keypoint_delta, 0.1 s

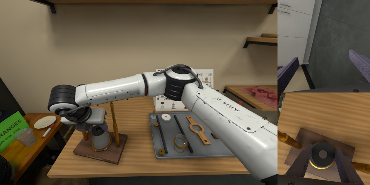R -182 378 336, 0 89 45, 100 -1 1, 55. L 186 779 -434, 85 50 17, -41 82 -40, 128. Base. Head -24 30. Camera 1381, 0 50 87, 100 0 0

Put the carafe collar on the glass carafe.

R500500500484500499516500500 B500500500 E501500
